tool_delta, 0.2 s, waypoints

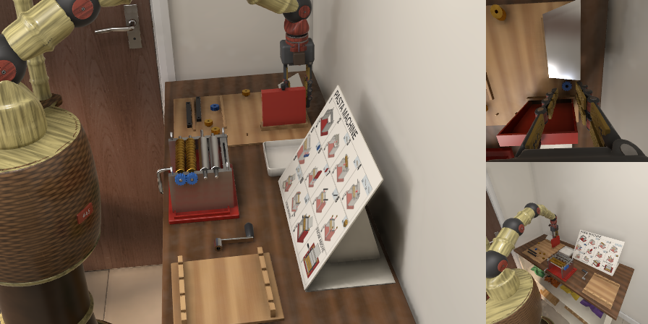R 115 955 1889, 0 100 0, 100 0 9, 40. Base. Camera 1026, -2 52 85, 100 5 0

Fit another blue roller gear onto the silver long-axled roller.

R502499513 B500500500
